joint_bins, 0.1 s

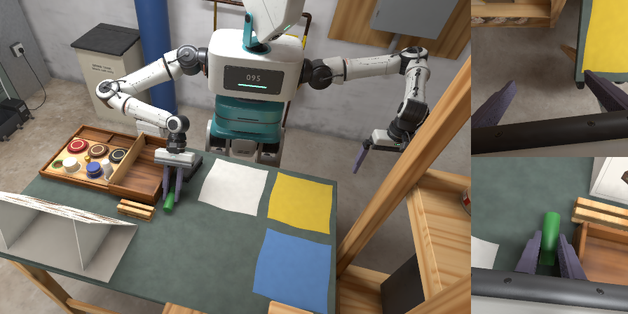R joints 51 62 -70 135 -146 81 74, 452 -241 21, 57 -3 -82, -5 -100 0, 30. L joints 11 106 -6 113 107 -88 21, 341 452 152, 0 0 -100, 0 -100 0, 128. Torso joints 343. Base. Camera 1053 -19 898, -69 -1 -73, -9 99 7

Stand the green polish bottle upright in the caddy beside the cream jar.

131 128 131 129 133 132 127 52 128 128 128 128 128 128 128 255 128 128 128 128
